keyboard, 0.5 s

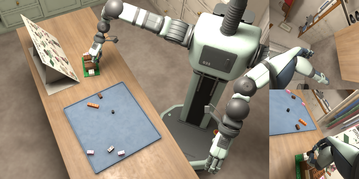R -208 1160 1019, 2 100 0, -60 1 -80, 5, tips 14 26 90, 16 49 92, 6 38 53, -8 36 47. L 269 890 345, 0 100 0, 41 0 91, 81, tips 13 10 103, 18 -89 104, 3 -89 105, -11 -90 102. Base. Camera 1280, 0 82 58, 100 0 0

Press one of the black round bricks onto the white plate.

R> a33 f4 w77 q3 x5
